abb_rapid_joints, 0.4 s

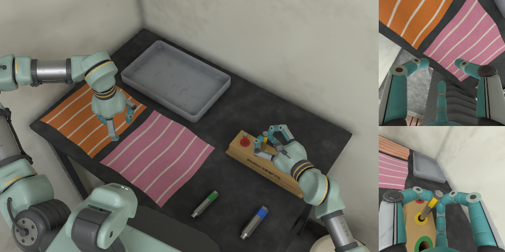R joints 43 46 -46 107 -103 29 -119, 588 -98 139, 57 81 -16, 82 -58 -1, 9, tips 0 -26 131, 6 1 130, -5 0 130. L joints 130 56 -124 119 -101 97 -5, 409 297 168, 0 0 -100, 87 -50 0, 60, tips 0 38 147, 33 -19 147, -33 -19 147. Torso joints 302. Base. Camera -110 -266 1153, 50 31 -81, 46 -89 -5
T_ROB_R: MoveAbsJ [43.0,45.9,-45.7,107.3,-102.9,29.0,-119.0], vmax, fine, tool0;
T_ROB_R: g_MoveTo 8.8;
T_ROB_R: Set_thumb [0.0,-26.3,131.5];
T_ROB_R: Set_index [6.0,0.6,130.3];
T_ROB_R: Set_middle [-4.9,0.4,130.1];
T_ROB_L: MoveAbsJ [130.4,56.2,-123.8,119.1,-100.6,97.3,-4.7], vmax, fine, tool0;
T_ROB_L: g_MoveTo 59.8;
T_ROB_L: Set_thumb [0.0,37.8,146.8];
T_ROB_L: Set_index [32.8,-19.0,146.6];
T_ROB_L: Set_middle [-33.0,-18.8,146.7];
Set_torso [302.4];
Set_base [0.0,0.0,0.0];

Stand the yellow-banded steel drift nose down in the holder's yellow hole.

T_ROB_R: MoveAbsJ [42.6,45.2,-46.1,106.3,-102.3,28.6,-120.3], vmax, fine, tool0;
T_ROB_R: g_MoveTo 10.8;
T_ROB_R: Set_thumb [0.0,-16.7,126.1];
T_ROB_R: Set_index [-9.0,-5.1,116.6];
T_ROB_R: Set_middle [10.9,-6.6,116.9];
T_ROB_L: g_MoveTo 60.3;
T_ROB_L: Set_thumb [0.0,37.7,146.8];
T_ROB_L: Set_index [33.0,-19.2,146.8];
T_ROB_L: Set_middle [-32.8,-18.6,147.0];
Set_base [0.2,0.0,0.0];
